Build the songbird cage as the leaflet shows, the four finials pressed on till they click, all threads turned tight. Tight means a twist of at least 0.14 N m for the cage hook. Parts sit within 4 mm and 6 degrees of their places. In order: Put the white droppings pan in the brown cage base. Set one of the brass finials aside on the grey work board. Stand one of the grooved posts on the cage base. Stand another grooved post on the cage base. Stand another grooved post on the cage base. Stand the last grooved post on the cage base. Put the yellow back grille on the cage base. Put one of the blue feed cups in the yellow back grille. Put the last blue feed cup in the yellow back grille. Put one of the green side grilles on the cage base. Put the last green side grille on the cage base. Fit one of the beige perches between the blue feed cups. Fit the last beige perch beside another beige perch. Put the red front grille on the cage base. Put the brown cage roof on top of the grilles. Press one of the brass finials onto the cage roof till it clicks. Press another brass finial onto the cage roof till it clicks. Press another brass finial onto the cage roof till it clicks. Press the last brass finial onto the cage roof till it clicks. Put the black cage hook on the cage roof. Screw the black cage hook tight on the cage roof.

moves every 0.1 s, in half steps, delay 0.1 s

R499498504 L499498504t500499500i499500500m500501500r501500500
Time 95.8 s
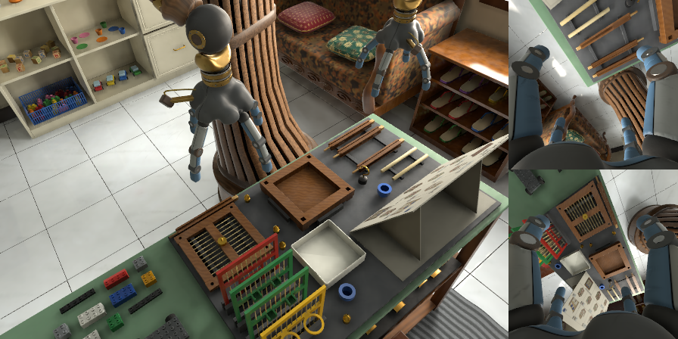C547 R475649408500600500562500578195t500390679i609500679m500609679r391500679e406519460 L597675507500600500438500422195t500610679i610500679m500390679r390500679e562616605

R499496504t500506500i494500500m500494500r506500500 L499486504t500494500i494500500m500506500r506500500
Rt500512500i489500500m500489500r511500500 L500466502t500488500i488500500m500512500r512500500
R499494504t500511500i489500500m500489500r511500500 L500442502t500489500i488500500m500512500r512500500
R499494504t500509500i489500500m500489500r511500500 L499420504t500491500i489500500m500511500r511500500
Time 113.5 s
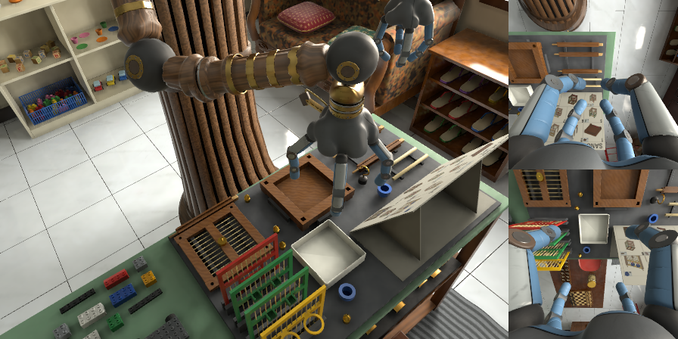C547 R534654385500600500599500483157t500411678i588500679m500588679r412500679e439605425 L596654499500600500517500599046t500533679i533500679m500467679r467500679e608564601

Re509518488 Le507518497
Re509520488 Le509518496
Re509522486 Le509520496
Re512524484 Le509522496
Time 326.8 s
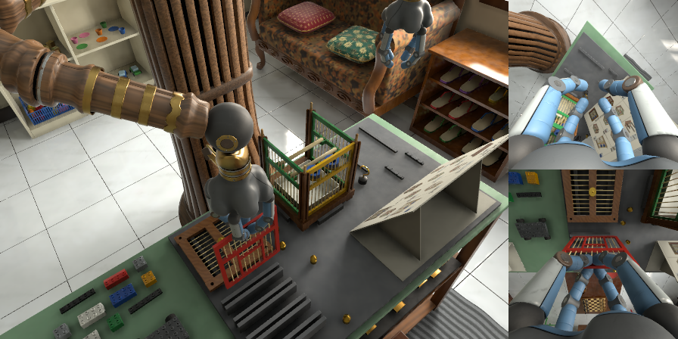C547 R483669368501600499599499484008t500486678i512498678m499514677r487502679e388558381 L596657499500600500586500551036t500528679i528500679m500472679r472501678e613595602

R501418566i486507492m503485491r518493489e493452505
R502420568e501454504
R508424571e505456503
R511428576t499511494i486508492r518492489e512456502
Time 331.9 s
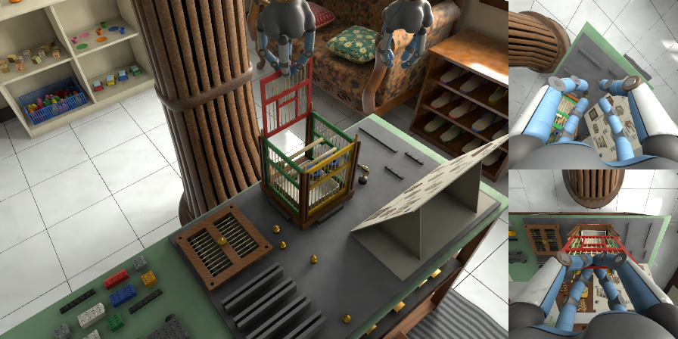C547 R512635460500600500599500484008t500486678i512498678m499514678r487502679e449531384 L596657499500600499586500551036t500528679i528500679m500472679r472501678e613595601

R496526499t498511493
R498542500t498511493
R498554502t498511494e518534500
R496558501498502500500t498511494e520534500
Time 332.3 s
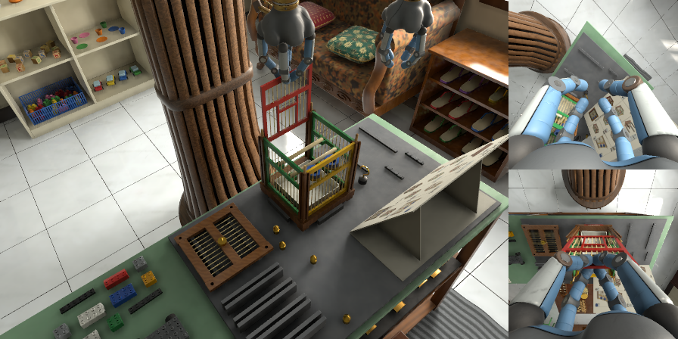C547 R512642460500600500599500484008t500486678i512498678m499514678r487502679e452537384 L596657499500600499586500551036t500528679i528500679m500472679r472501678e613595601

R496564501t498511494e520544500
R496570501t498511493e515552497
R496576501t497511493e516554499
R496582501t497511493
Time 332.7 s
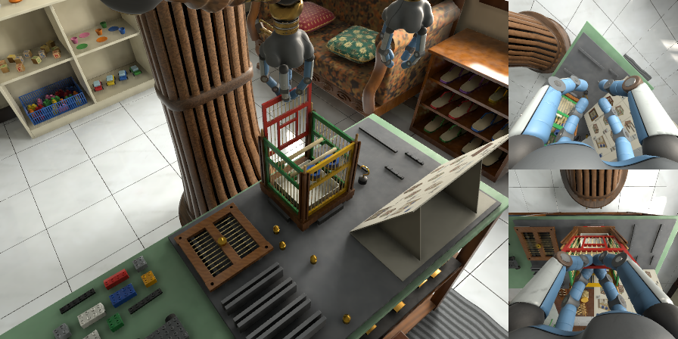C547 R512656460500600499599500483008t500486678i512498678m499514678r487502679e455545384 L596657499500600499586500551036t500528679i528500679m500472679r472501678e613595601

R496582501t497511494
R498574500t497511494
R498558500t497511494e509540504
R496540501t497511493
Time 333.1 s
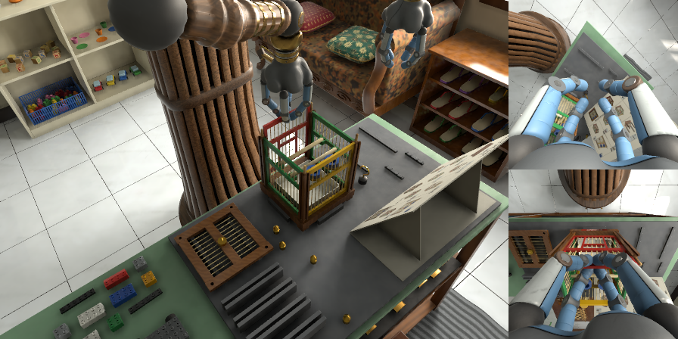C547 R512674460500600499599500483008t500486678i512498678m499514678r487502679e458559384 L596657499500600499586500551036t500528679i528500679m500472679r472501678e613595601

R496524501t497511493
R498512502t497511493
R498506502t497511494
Rt497511494m509485491
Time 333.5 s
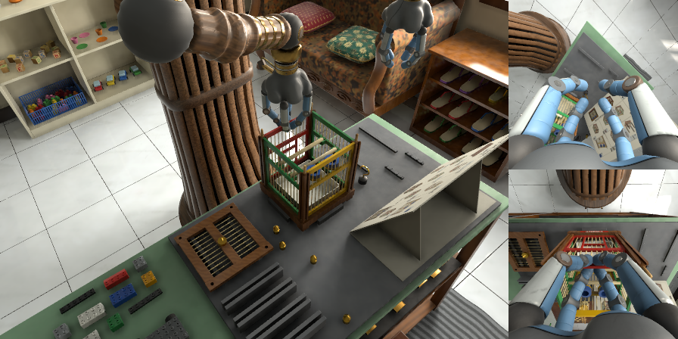C547 R512680460500600499598500483008t500486678i512498678m499514678r487502679e459563385 L596657499500600499586500551036t500528679i528500679m500472679r472501678e613595601

Rt497511494
Rt497511493
Rt497511493
Rt499506497i493504496m504492496r509496495
Rt500500501i499500500m500499500r501500500
Rt500499500i501500500m500501500r499500500
Rt500498500i502501500m501502500r499499500
R496502499t500498499i502501499m501502499r498499499
Rt500497499i503501499m501502499r498499499
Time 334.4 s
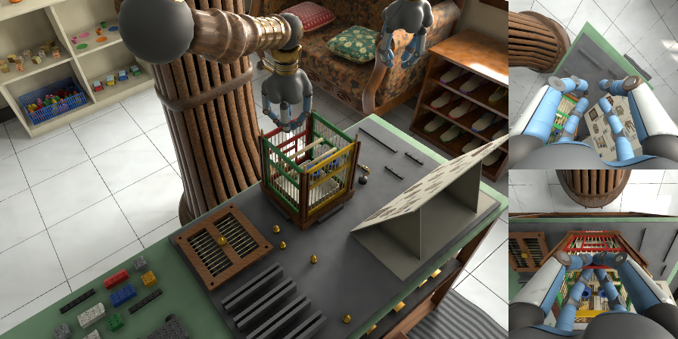C547 R512681460500600499598500483013t500484678i514498678m498516678r485503679e459564385 L596657499500600499586500551036t500528679i528500679m500472679r472501678e613595601

Rt500491500i511502500m501510500r489498499
Rt500487501i516502501m501513501r485498500
Rt500491501i512501501m501510501r489498500
Ri505501501m501504501r495499501
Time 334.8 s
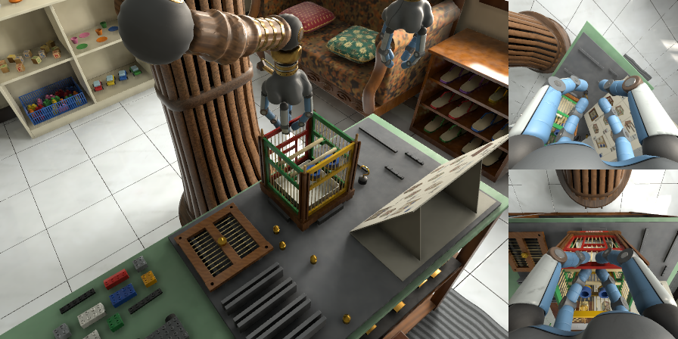C547 R512681460500600499599500483033t500473679i526500678m499526678r474501678e459564385 L596657499500600499586500551036t500528679i528500679m500472679r472501678e613595601

hold
Rt500501500
R496496501
R496494501
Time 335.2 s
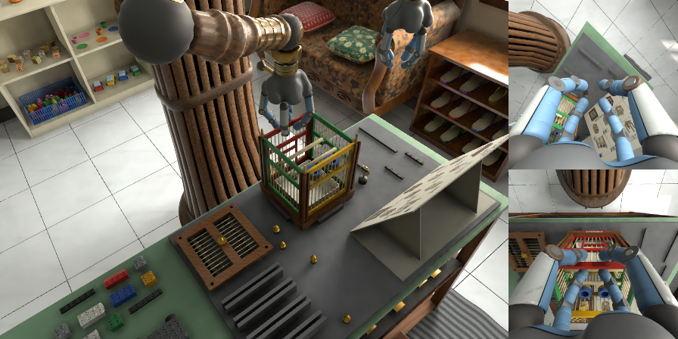C547 R512681460500600499599500483036t500472679i528500679m500528679r472500679e459564385 L596657499500600499586500551036t500528679i528500679m500472679r472501678e613595601

R496488499
R496478499
R491466492
R484456480e473456490 Le501502496
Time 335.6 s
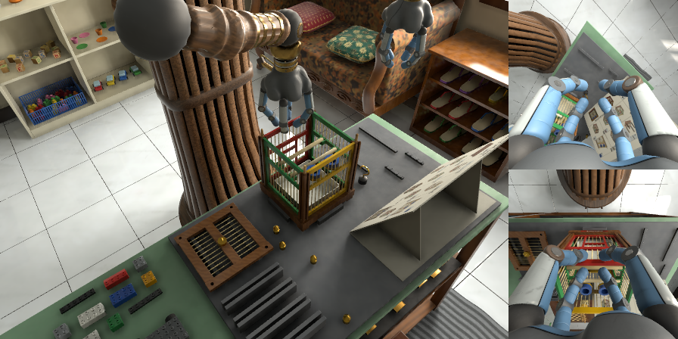C547 R511677460500600499599500483036t500472679i528500679m500528679r472500679e458562384 L596657499500600499586500551036t500528679i528500679m500472679r472501678e613595601

R472452466
R461452451
R451460439
R443474431e409452485
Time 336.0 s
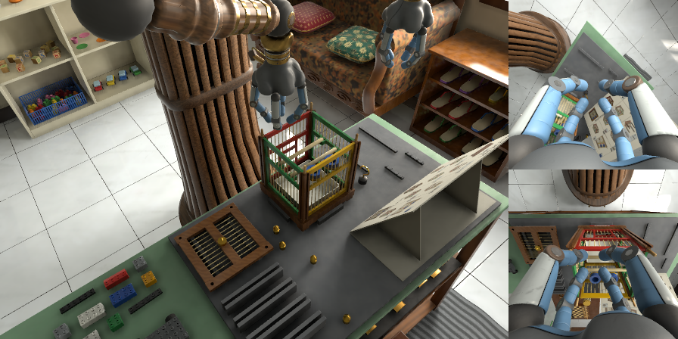C547 R505667451500600499599499483036t500472679i528500679m500528679r472500679e447551381 L596657499500600499586500551036t500528679i528500679m500472679r472501678e613595601

R439494428e410460489
R441512430
R447524440
R455528452
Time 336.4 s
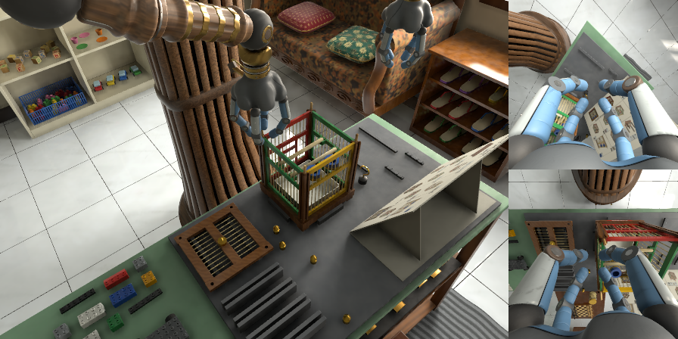C547 R493667435500600499599500483035t500472679i528500679m500528679r472500679e426544378 L596657499500600499586500551036t500528679i528500679m500472679r472501678e613595601

R468524467
R478518479
R488510489
hold
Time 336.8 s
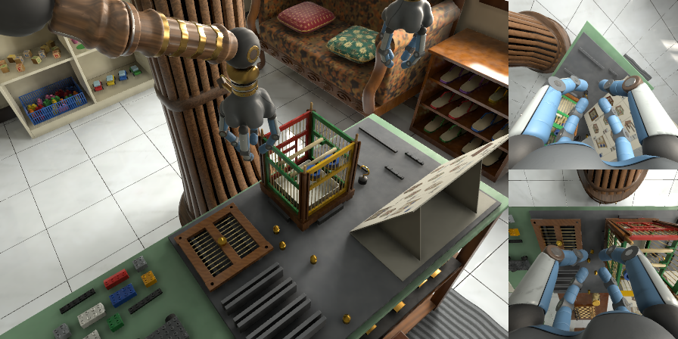C547 R486672429500600499599500483035t500472679i528500679m500528679r472500679e416545378 L596657499500600499586500551036t500528679i528500679m500472679r472501678e613595602

hold
hold
hold
Rt500499500i501500500m500501500r499500500
Rt500483505i517500505m500517505r483500505
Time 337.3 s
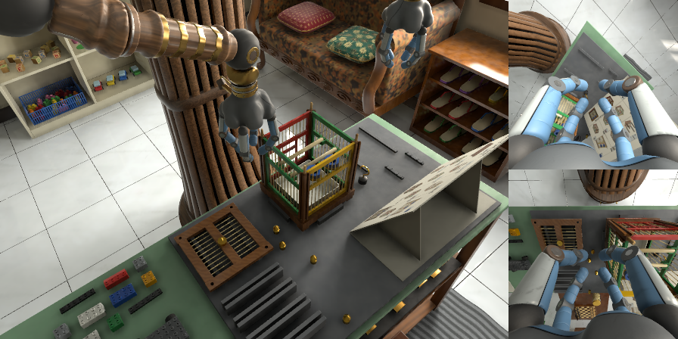C547 R486672428500600499599500483036t500472679i528500679m500528679r472500679e415545378 L596657499500600499586500551036t500528679i528500679m500472679r472501678e613595601

Rt500448506i554500506m500554506r447500506
Rt500419495i588500493m500588493r412500493
Rt500417480i590500479m500591479r409500479
Rt500441475i562500476m500563476r437500476
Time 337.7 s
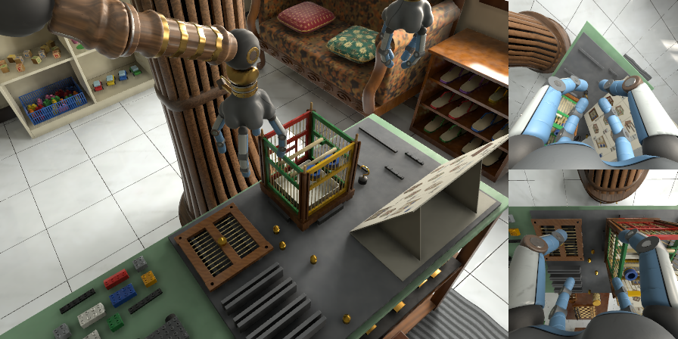C547 R486672428500600499599500483167t500406682i593500683m500593683r407500683e415545378 L596657499500600499586500551036t500528679i528500679m500472679r472501678e613595601

Rr470500483
hold
Rt500491493
Rm500501499
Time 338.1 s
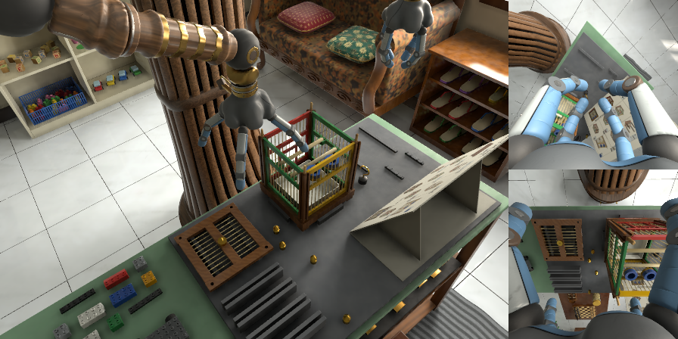C547 R486672428500600499599500483195t500366663i637500662m500638662r363500662e415545377 L596657499500600499586500551036t500528679i528500679m500472679r472501678e613595601

Rt500499497
Rt500500499
R496500501t500506505i497500502m500496502r503500502
R491498496500502500500t500505505i494500503m500494503r506500503e498494502
R482496488500506500500t500504504e485490503
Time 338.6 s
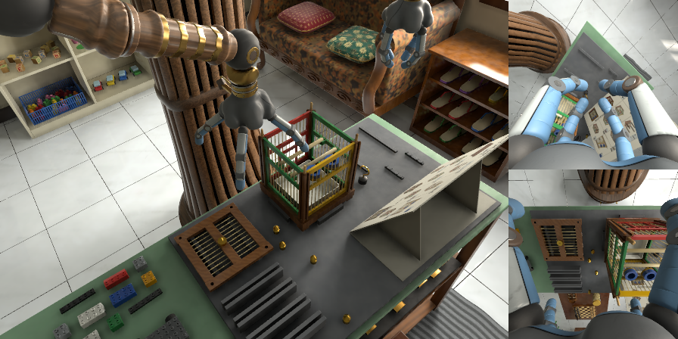C547 R486672428500600499599500483195t500364660i637500662m500637662r362500662e415545377 L596657499500600499586500551036t500528679i528500679m500472679r472501678e613595601

R470492477500512500500t500503502i495500502m500495502r505500502e461482502
R456492466500520500500t500501500i499500501m500499501r501500501e443486507
R444502456500526500500t500504502i494500503m500494503r506500503e425494509
R439516450500532498500t500499499i499500500m500499500r501500500e420502510 Le506494493
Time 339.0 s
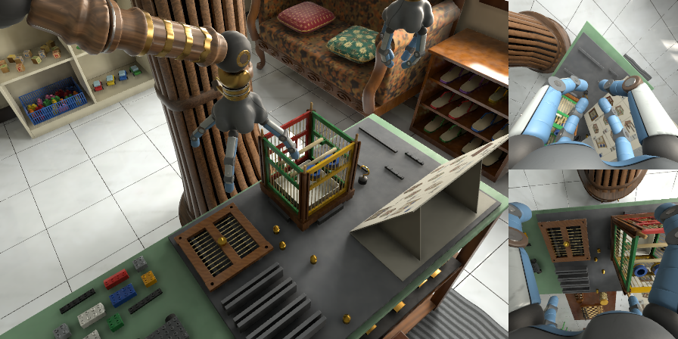C547 R481671423500600499596500473195t500370664i630500665m500631665r369500665e407542378 L596657499500600499586500551036t500528679i528500679m500472679r472501678e613595601

R445534450500536498500t500503501i493500503m500493503r507500503
R451554451500536500500t500499501i501500500m499500500r499500500
R460572455500534500500t500500501i497500502m500496502r504500502
R470582459500532500500t500504503i491500505m500490505r509500505e469566504
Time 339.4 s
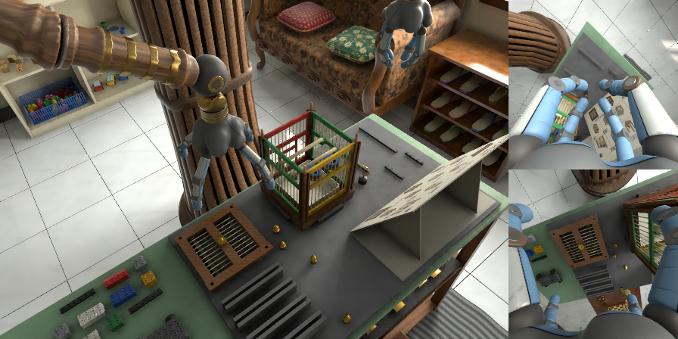C547 R469678412500600500586500449195t500372665i626500668m500627667r373500667e390547381 L595657499500600499586500551036t500528679i528500679m500472679r472501678e613594601

R477588465500530500500t500501500i502500498m500502499r499500499e483574503 Le503498496
R483590466498528500500i505500497e487578505
R486590469498526500500t500498499e491576506
R486586470498522500500e490576510
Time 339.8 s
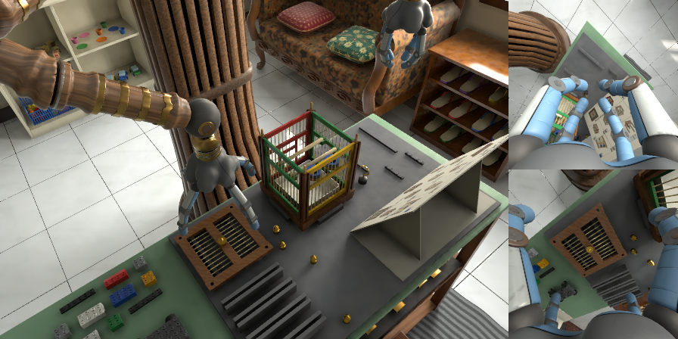C547 R464698403500600500572500430195t500372666i626500668m500626668r374500668e384563382 L596657499500600500586500551036t500528679i528500679m500472679r472501678e614594601

R489574475498518500500e473588521
R492558480498516500500r499500500e470582524
R494540489498510500500e477558520
R495522495498506500500e487536514
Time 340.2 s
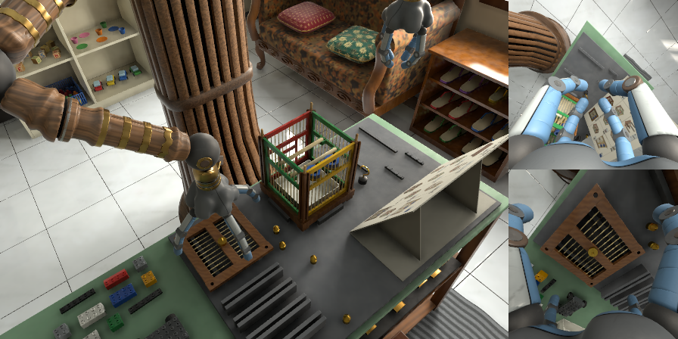C547 R461715398500600500560500420195t500371666i629500666m500629666r372500666e380581386 L596657499500600499586500550036t500528679i528500679m500472679r472501678e614594601

R498508498e492520509
hold
hold
hold
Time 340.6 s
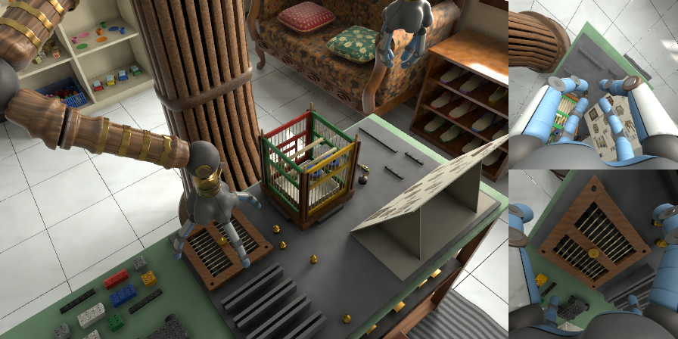C547 R461718396500600500558500418195t500371666i629500666m500629666r371500666e377586388 L596657499500600500586500551036t500528679i528500679m500472679r472501678e614594601

hold
hold
R500498502
R502498502
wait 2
R498500502
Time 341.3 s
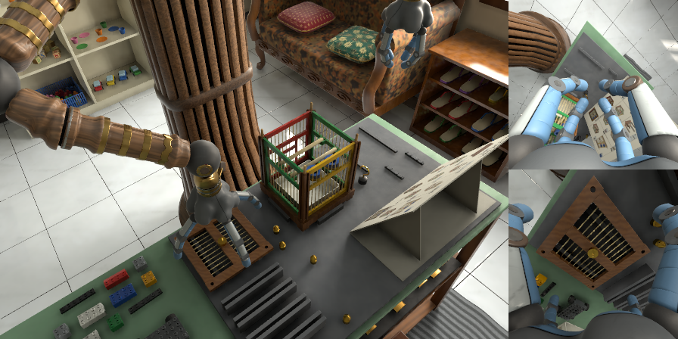C547 R461718397500600500558500419195t500371666i629500666m500629666r371500666e378586388 L596657499500600500586500551036t500528679i528500679m500472679r472501678e614594601

hold
R498506502
R498516502
R498528502
R498538500e499544514
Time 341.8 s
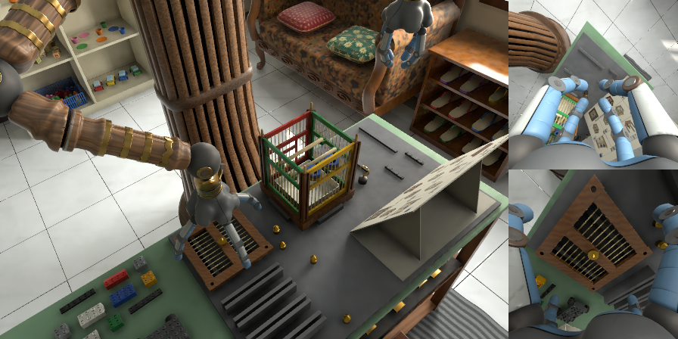C547 R461721397500600500558500419195t500371666i629500666m500629666r371500666e378587388 L596657499500600500586500551036t500528679i528500679m500472679r472501678e614594601

R498546502e491560525
R498546502e496552522
R498534502
R498524502
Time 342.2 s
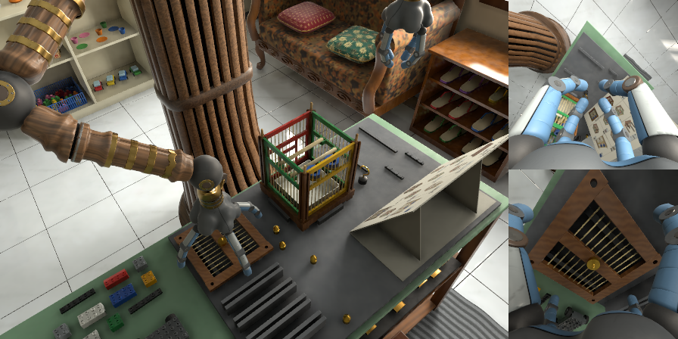C547 R461731397500600500558500419195t500371666i629500666m500629666r371500666e377598392 L596657499500600500586500551036t500528679i528500679m500472679r472501678e614594601

R500514502
R500506502
hold
hold
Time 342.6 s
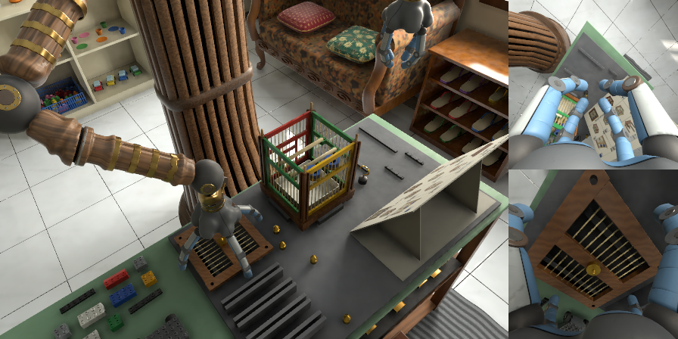C547 R461733397500600500558500419195t500371666i629500666m500629666r371500666e378601393 L596657499500600500586500551036t500528679i528500679m500472679r472501678e614594601

Rt500503502i497500502m500497502r503500502
Rt500505504i495500504m500495504r505500504
Rm500495504r506500504
Rt500504503i495500504m500495504r506500504
Rt500503503i495500504m500495504r506500504
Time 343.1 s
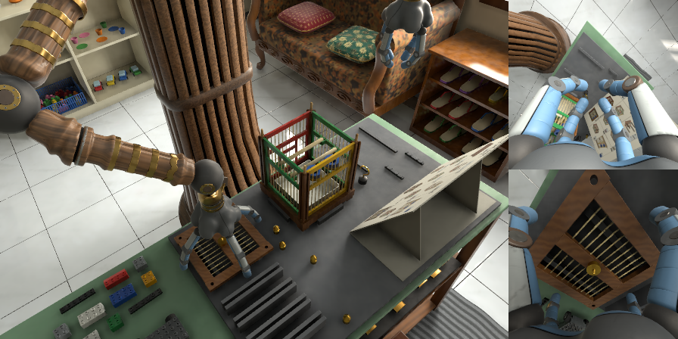C547 R461733397500600500558500419195t500376670i624500670m500624670r376500670e377600393 L596657499500600500586500551036t500528679i528500679m500472679r472501678e614594601

Rt500503503i495500504m500494504
Rt500503503i494500504m500494504r504500503
Rt500505503i493500504m500494504r505500503
Rt500505503i493500504m500494503r505500503
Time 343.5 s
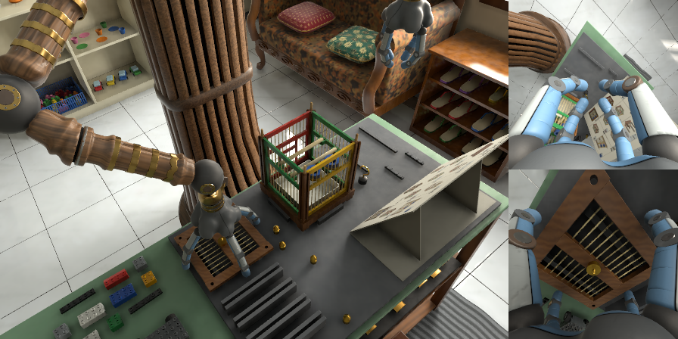C547 R461733397500600500558500419195t500380673i618500674m500618674r381500674e378600393 L596657499500600500586500551036t500528679i528500679m500472679r472501678e614594601

Rt500505502i494500503m500494503r505500503
Rt500504502i495500503m500494503r504500503
Rt500504502i495500502r505500503
Ri500499500m500501500r506500502
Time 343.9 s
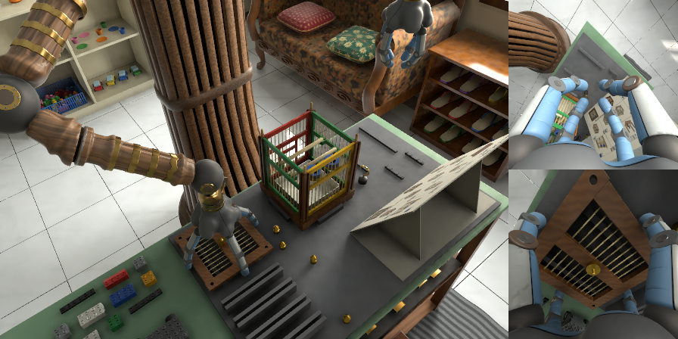C547 R461733397500600500558500419195t500386676i612500678m500613677r387500677e378600393 L596657499500600500586500551036t500528679i528500679m500472679r472501678e614594601

Rt500503502i500500499m500501499r502500501
Rt500504502
Rt500504501i491500503m500491503r507500502
Rt500512503i478500507m500477507r522500506
Rt500520505i465500509m500464509r535500508
Rt500522505i462500508m500462508r537500507
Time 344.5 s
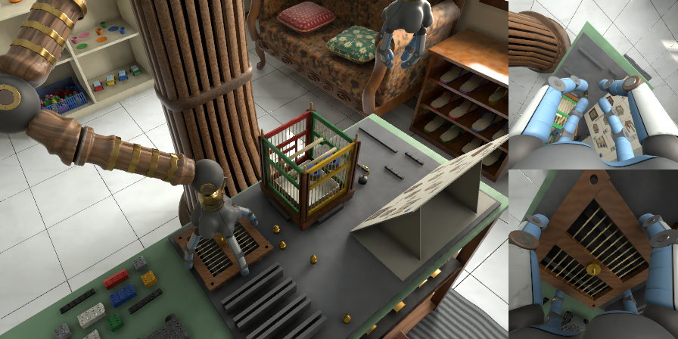C547 R461733397500600500558500419195t500390678i611500678m500611678r390500678e378600393 L596657499500600500586500551036t500528679i528500679m500472679r472501678e614594601

R498496502
R500492502
R502480502
R503466505m500464508
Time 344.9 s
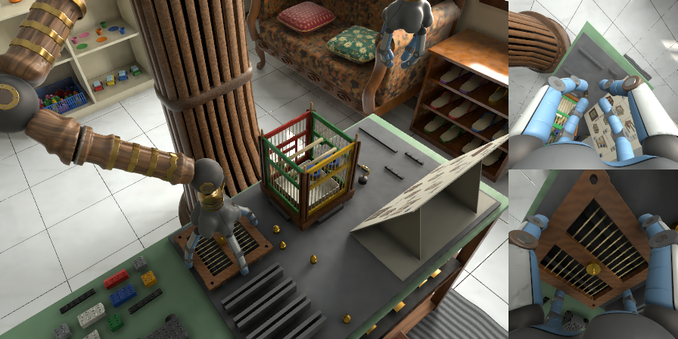C547 R461732397500600500558500419195t500390678i611499678m500610678r391500678e377600393 L596657499500600500586500551036t500528679i528500679m500472679r472501678e614594601

R507448508
R514432511e501462484
R519418516e506454481
R524410521e508454481
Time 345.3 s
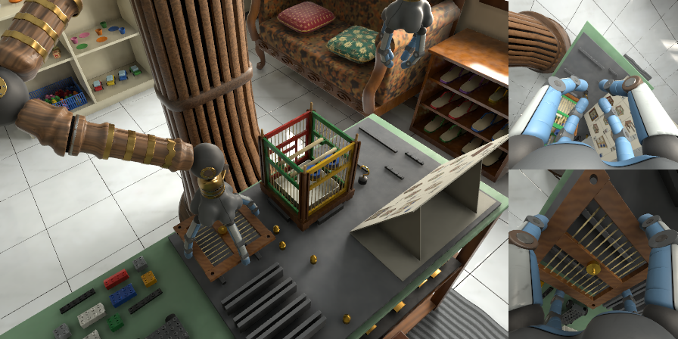C547 R464717399500600499558499418195t500390678i611499678m500610678r391500678e376592390 L596657499500600500586500551036t500528679i528500679m500472679r472501678e614594601

R526406522e510454482
R528404522e512454482
R528404524e514454482
R528406524e518452481
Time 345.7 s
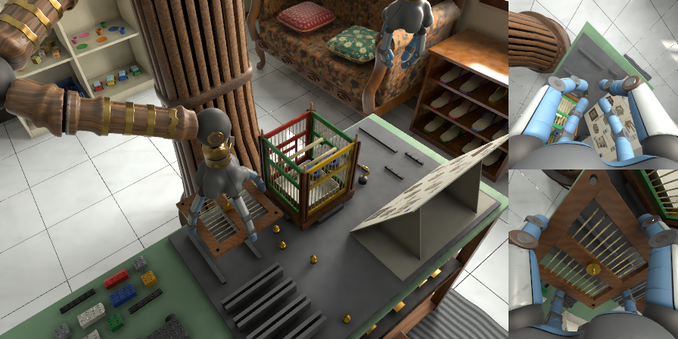C547 R470699403500600499558499418195t500390678i611499678m500610678r391500678e377584388 L596657499500600500586500551036t500528679i528500679m500472679r472501678e614594601

R528406522e522452482
R530406523e522456484
R535414526e530464484
R543422531e545466481
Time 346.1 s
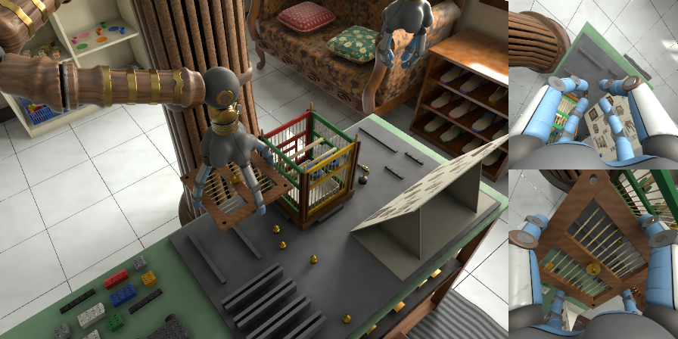C547 R477678408500600499558499418195t500390678i611499678m500610678r391500678e381573384 L596657499500600500586500551036t500528679i528500679m500472679r472501678e614594601

R552434535e561478480
R563448540e574486479
R572462546i462501508m501465508r536501508e590496480
R577472551e597506484
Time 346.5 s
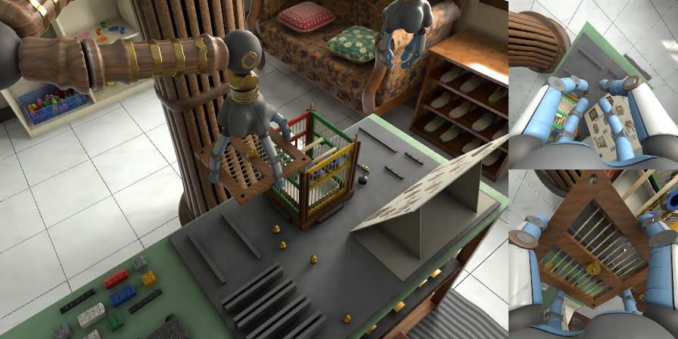C547 R489665416500600499558500418195t500390678i611499678m500610678r391500678e393568380 L596657499500600500586500551036t500528679i528500679m500472679r472501678e614594601

R580482556e604512489
R580492558e607518496
R577502561e606522502
R573506562e604528509
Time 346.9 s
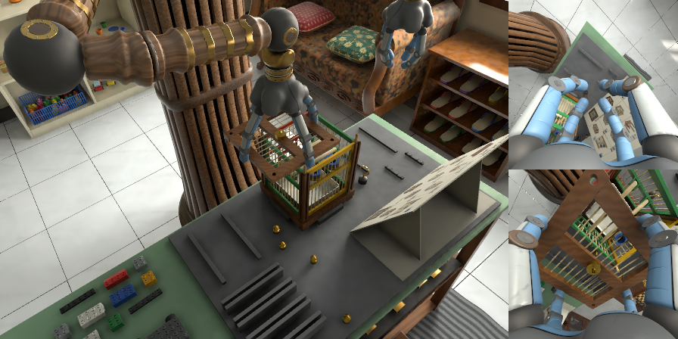C547 R508662428499600500558500418195t500390678i611500678m500610678r390500679e417570377 L596657499500600500586500551036t500528679i528500679m500472679r472501678e614594601

R566512557e593526513
R555516548e577520514
R540516535
R526514524
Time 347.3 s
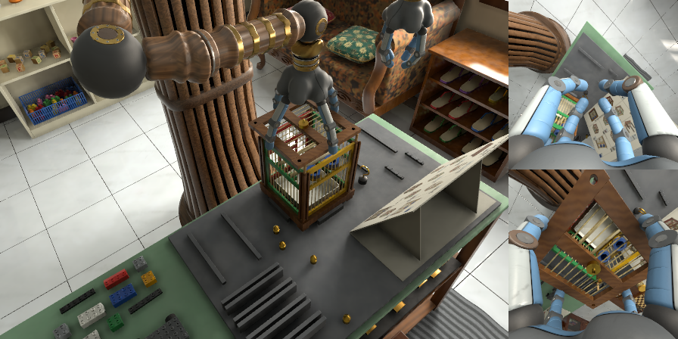C547 R522665440499600499558500418195t500390678i611500678m500610678r390500679e438575380 L596657499500600500586500551036t500528679i528500679m500472679r472501678e614594601

R512510513
R501506504
R498502502
hold
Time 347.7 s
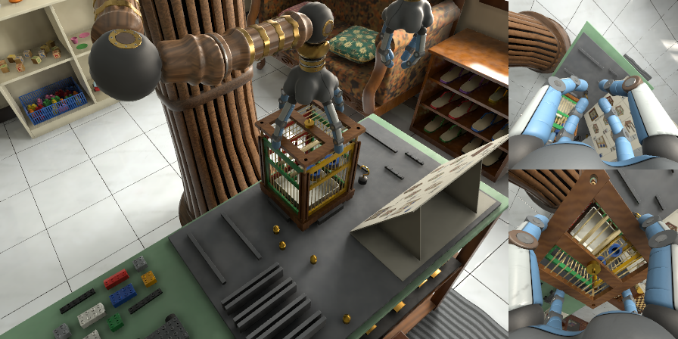C547 R525667442500600500558500418195t500390678i611500678m500610678r390500679e443577382 L596657499500600500586500550036t500528679i528500679m500472679r472501678e614594601

Rm500466507r536501507
hold
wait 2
R494498501
hold
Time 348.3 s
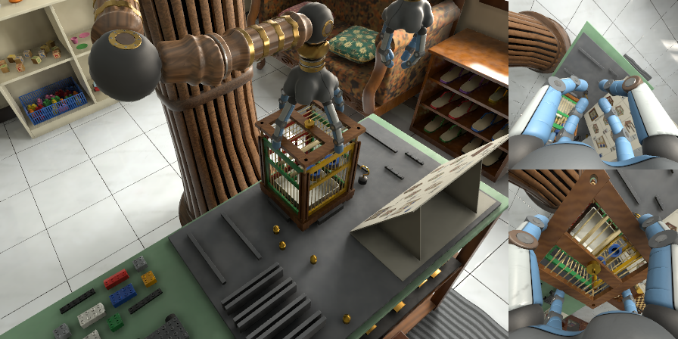C547 R525667442500600500558500419195t500390678i611500678m500610678r390500679e443578382 L596657499500600499586500551036t500528679i528500679m500472679r472501678e614594601

R496498499
hold
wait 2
R496500501
R496504501
